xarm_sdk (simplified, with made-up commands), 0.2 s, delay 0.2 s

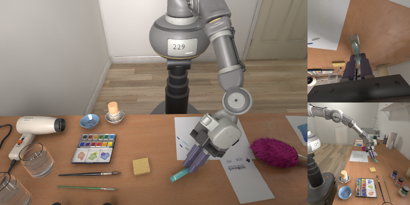R 747 -25 42, 36 -54 -76, 83 56 0, 14. Camera 1072 -106 543, -78 -4 -63, -2 100 -4
arm.set_servo_cartesian([747.1, -24.8, 42.2, 179.8, 40.3, 123.8])
arm.set_gripper_position(126)

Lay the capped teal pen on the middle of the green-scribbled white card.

arm.set_servo_cartesian([682.7, 15.3, 69.3, 179.9, 40.3, 137.4])
arm.set_gripper_position(85)
